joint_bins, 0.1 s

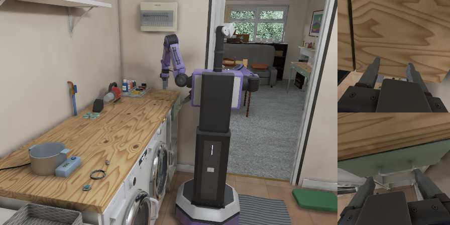R joints 101 -7 57 82 -44 -13 -25, 440 250 865, 5 75 -66, 100 -6 0, 94. L joints 170 17 -23 115 1 -58 86, 409 427 994, 1 0 -100, 100 -5 1, 62. Torso joints 715. Base. Camera -1712 59 1509, 93 15 -33, 16 -99 1

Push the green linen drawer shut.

143 132 124 140 133 119 136 255 128 128 128 128 128 128 128 169 128 128 128 128
